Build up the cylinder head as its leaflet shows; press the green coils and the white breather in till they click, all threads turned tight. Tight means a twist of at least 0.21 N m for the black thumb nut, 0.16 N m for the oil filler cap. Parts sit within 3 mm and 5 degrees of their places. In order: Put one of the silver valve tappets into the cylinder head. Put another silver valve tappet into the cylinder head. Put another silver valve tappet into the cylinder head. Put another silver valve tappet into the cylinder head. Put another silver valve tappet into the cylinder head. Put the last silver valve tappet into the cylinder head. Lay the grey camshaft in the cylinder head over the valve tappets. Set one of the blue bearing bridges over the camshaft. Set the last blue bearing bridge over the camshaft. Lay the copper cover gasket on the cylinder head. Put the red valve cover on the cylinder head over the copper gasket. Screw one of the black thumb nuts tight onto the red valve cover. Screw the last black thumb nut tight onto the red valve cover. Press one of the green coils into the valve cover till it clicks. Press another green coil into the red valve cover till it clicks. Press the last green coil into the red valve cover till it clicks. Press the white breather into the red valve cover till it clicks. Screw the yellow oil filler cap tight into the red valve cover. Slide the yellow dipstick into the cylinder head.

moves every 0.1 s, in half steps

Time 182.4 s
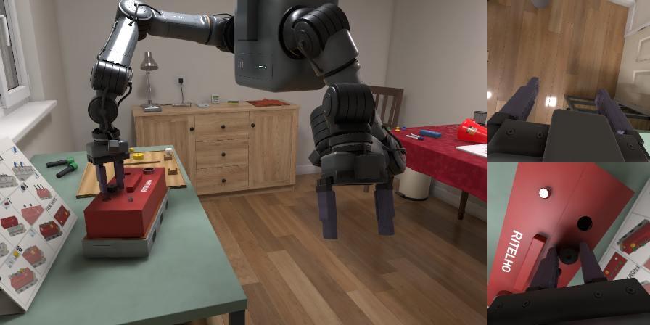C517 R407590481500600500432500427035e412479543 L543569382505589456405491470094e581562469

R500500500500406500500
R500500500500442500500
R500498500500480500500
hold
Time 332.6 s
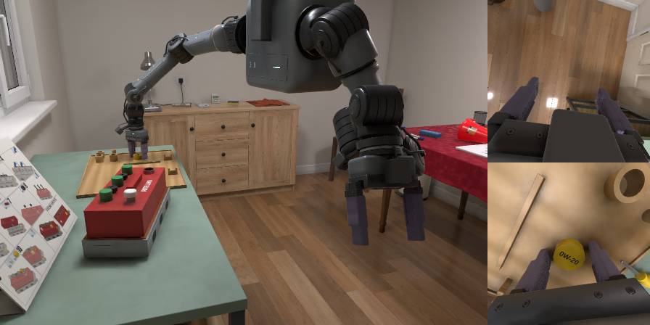C517 R375620651500600500412500547062e431500644 L554569378506589456405491470094e591563465

R500500500
R500500500500500500493
hold
hold
hold
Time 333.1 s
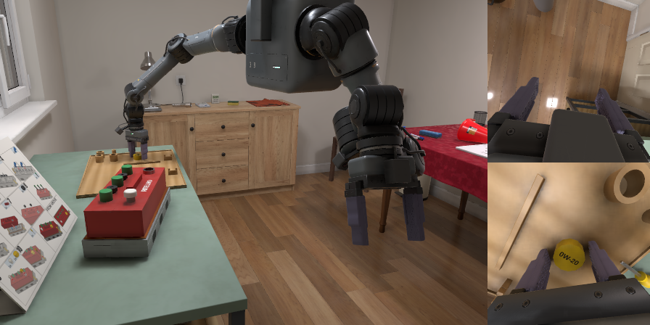C517 R375620651500600500412500547056e431500644 L554569378506590456405491470094e591563465

R500500500500500500493
hold
R500500500500500500493
hold
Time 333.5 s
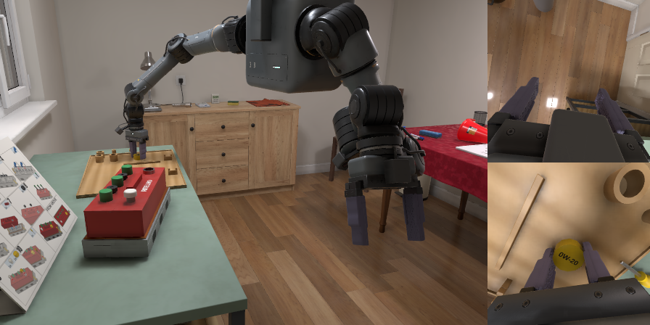C517 R375620651500600500412500547045e431500644 L554569378506590456405491470094e591563465

R500500500500500500493
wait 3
R501478498
R504456491500498500500
R509450473500490500500
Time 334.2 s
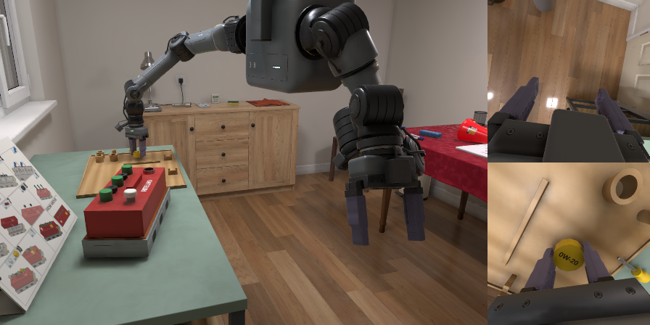C517 R375615650499600500411499546045e433498647 L554569378506590456405491470094e591563465

R518454450499480498500
R526464427499472498500
R532472411500466500500
R535474406500462500500
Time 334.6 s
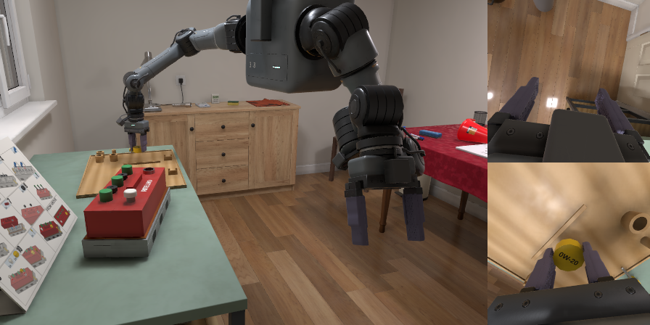C517 R379608638500600500405499531045e439494652 L554569378506590456405491470094e591563465

R535476406499462498500
R533476406498464499500
R533476406499464498500
R535476406500464500500
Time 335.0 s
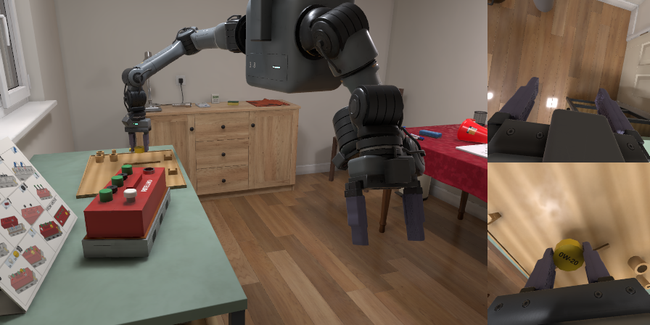C517 R388601614500600500400500498045e439493652 L554569378506590456405491470094e591563465

R535478404500464500500
R533476406499462498500
R533476406499462498500
R533476406500464500500e462492465
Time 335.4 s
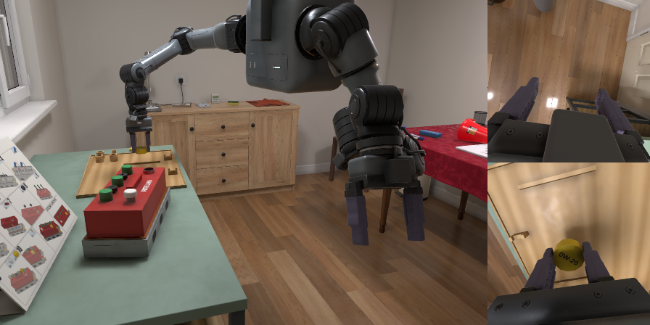C517 R396596593500600500405500470045e433493647 L554569378506589456405491470094e591563465

R535476406500464500500
R533476406499464498500
R533476406499462498500
R535476406500462500500
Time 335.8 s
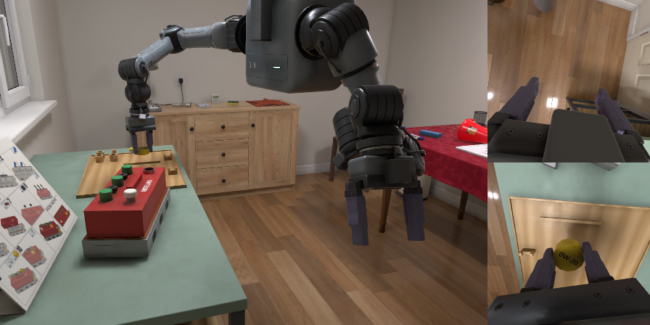C517 R402591575500600500415500447045e423492636 L554569378506589456405491470094e591563465

R535476406500464500500e455490431
R535476406499464498500e455484423
R533476406499462498500
R533476406500462500500e462478413
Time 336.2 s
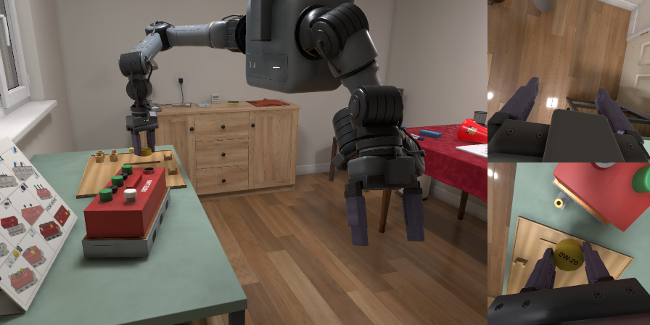C517 R411585551500600500437500422045e413489619 L554569378506590456405491470094e591563465

R535476406498464501500e469470407
R533476406500464500500e474476403
R534480408499464498500e482472401
R527494421500472500500e489470410
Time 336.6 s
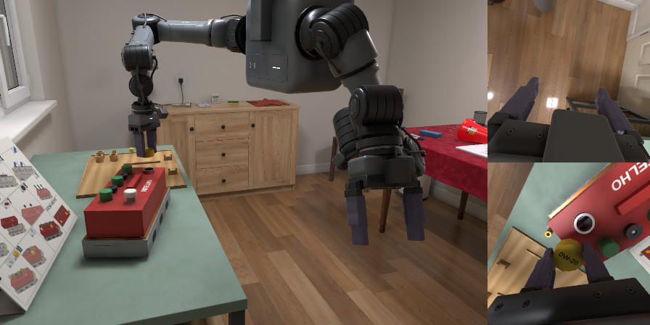C517 R419580530500600500462500408045e408483597 L554569378506589456405491470094e591563464

R520512441500482500500e495488427
R512526468498490501500
R505532488
R501522498
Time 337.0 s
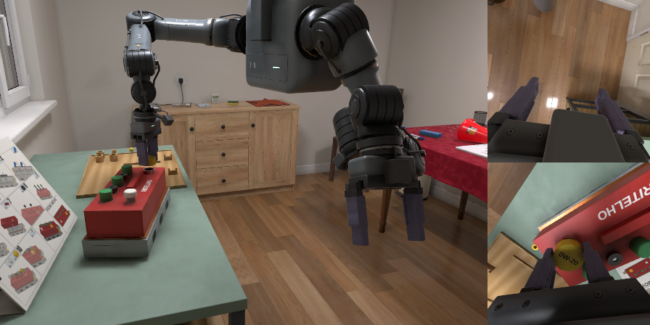C517 R422585522500600500470500405045e407483586 L554569378506590456405491470094e591563465

hold
hold
hold
hold
R500508500502500499500
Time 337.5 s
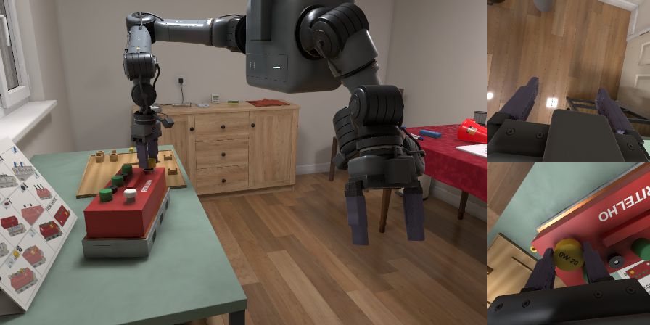C517 R422586522500600500470499405045e407484586 L554569378506590456405491470094e591563465

R498516501
R500520500
R500516500
R500508500
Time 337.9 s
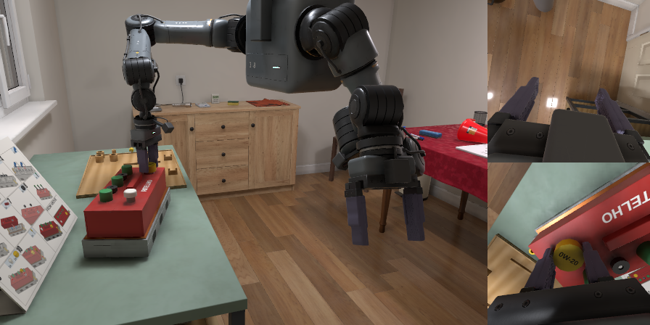C517 R422589522500600501470501405045e407486585 L554569378506590456405491470094e591563465

R500502500500500500504
hold
hold
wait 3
R500502500500544500500
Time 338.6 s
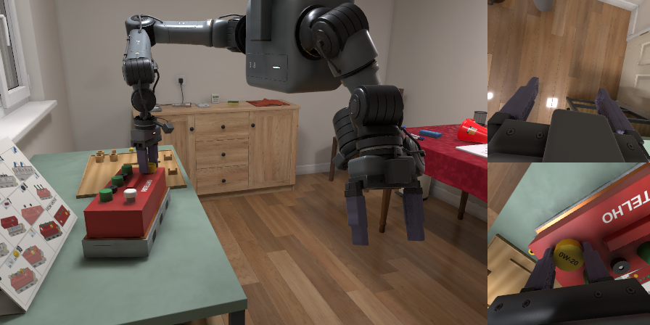C517 R422589522500600500470500405045e407486585 L554569378506590456405491470094e591563465

R500502500500586500500
R500502500500600500500
R500502500500602500500
R500502500500602500500
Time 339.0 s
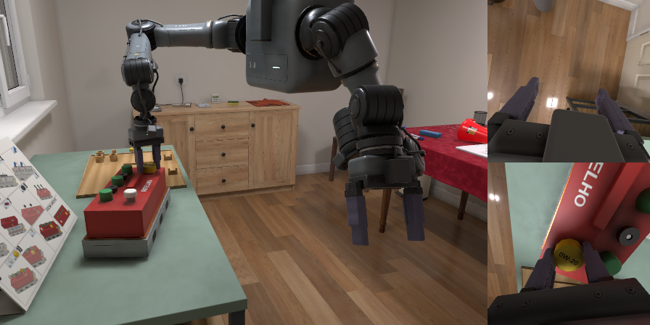C517 R422590522500600500415500448045e407490586 L554569378506590456405491470094e591563465

R500502500498602501500e501514504
R500502500498602501500
R502502499500602500500
R502502499500600500500e499498498
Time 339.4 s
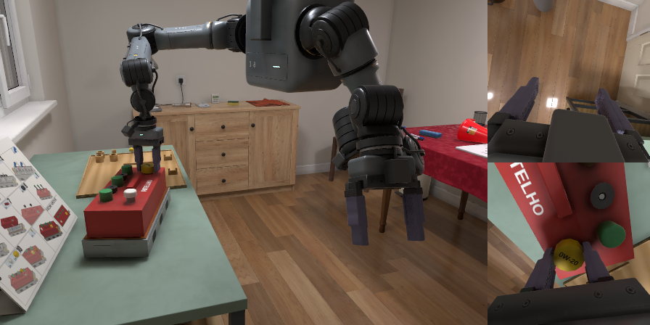C517 R422590522500600500403500523045e407494588 L554569378506590456405491470094e591562465

R502502499498600501500e499492498
R502502499500602500500
R502502499500602500500e501510502
R502502499500600500500e499494498
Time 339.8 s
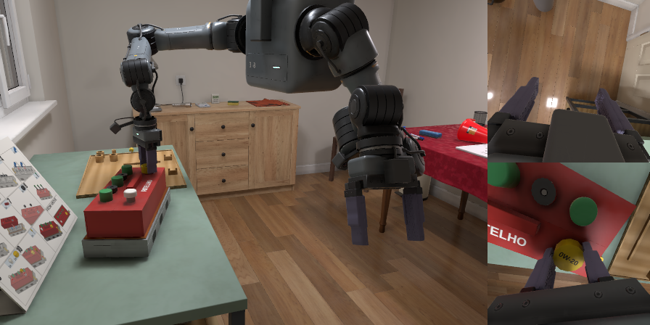C517 R421590522500600500447500585045e407494588 L554569378506590456405491470094e591563465

R502502499500600500500
R502502499500602500500e500504500
R502502499500602500500e499494498
R502502499500600500500e499494498
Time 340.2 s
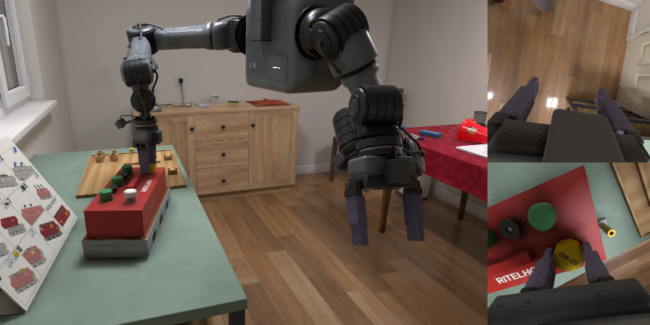C517 R421590522500600500522500598045e407493588 L554569378506590456405491470094e591563465

R502502499500600500500
R502502499500602500500e501510502
R501502498500602500500e499490496
R501502498500600500500
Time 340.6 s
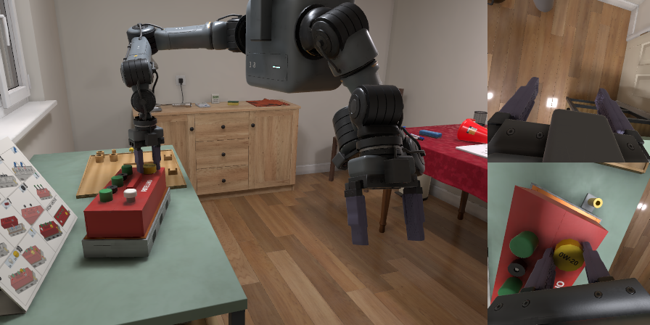C517 R421590522500600500584500555045e407492587 L554569378506590456405491470094e591563465

R501502498500600500500e500506500
R501502498500602500500e499494498
R501502498500602500500e499494498
R501502498500602500500
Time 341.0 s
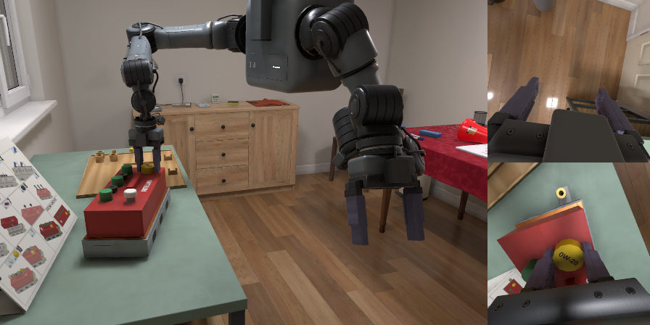C517 R422590522500600500598500480045e407492587 L554569378506590456405491470094e591562465

R501502498500600500500
R501502498500600500500e501516504
R499502498500594500500
R499502498500558500500
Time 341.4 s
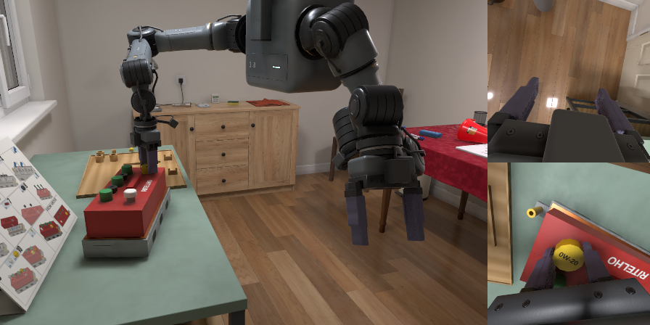C517 R422590522500600500558500419045e407496588 L554569378506590456405491470094e591563465

R499502498500520500500
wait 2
R499502498500500500510
R499502498500500500508
hold
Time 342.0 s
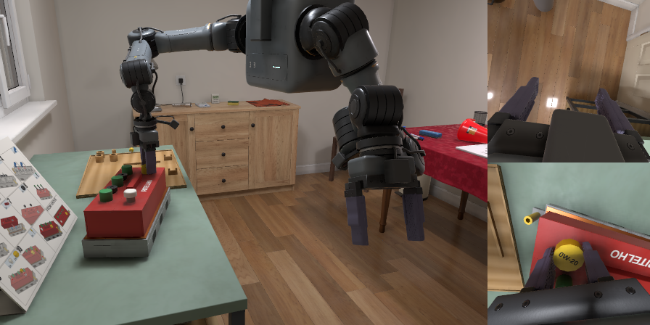C517 R422590522500600501550500413045e407496588 L554569378506590456405491470094e591563465

hold
hold
R500500500
R500498500500476500500
